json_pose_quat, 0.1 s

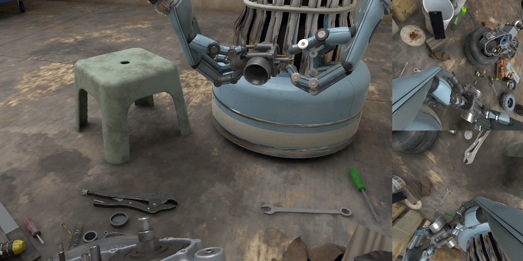R 405 -84 359, -12 99 1, -18 -1 -98, 27, tips 17 71 126, 25 115 127, 7 114 127, -11 107 122, -28 110 106. L 416 23 370, -13 -98 -16, -46 -8 88, 18, tips 16 -72 126, 25 -107 127, 7 -106 127, -9 -63 72, -20 -61 63. Camera 1048 31 581, -82 -26 -52, -30 95 0
{"right": {"position": [0.405, -0.084, 0.359], "rotation": [0.703, -0.703, 0.019, 0.106], "gripper": 0.027, "thumb": [0.017, 0.071, 0.126], "index": [0.025, 0.115, 0.127], "middle": [0.007, 0.114, 0.127], "ring": [-0.011, 0.107, 0.122], "little": [-0.028, 0.110, 0.106]}, "left": {"position": [0.416, 0.023, 0.370], "rotation": [0.640, 0.728, -0.220, 0.108], "gripper": 0.018, "thumb": [0.016, -0.072, 0.126], "index": [0.025, -0.107, 0.127], "middle": [0.007, -0.106, 0.127], "ring": [-0.009, -0.063, 0.072], "little": [-0.020, -0.061, 0.063]}}

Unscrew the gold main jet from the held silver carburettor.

{"right": {"position": [0.405, -0.084, 0.360], "rotation": [0.705, -0.701, 0.018, 0.106], "gripper": 0.012, "thumb": [0.018, 0.084, 0.123], "index": [0.023, 0.097, 0.123], "middle": [0.007, 0.103, 0.123], "ring": [-0.011, 0.108, 0.122]}, "left": {"position": [0.418, 0.024, 0.371], "rotation": [0.599, 0.656, -0.379, 0.259], "thumb": [0.016, -0.071, 0.126], "index": [0.025, -0.107, 0.128], "ring": [-0.009, -0.064, 0.071], "little": [-0.020, -0.061, 0.062]}}
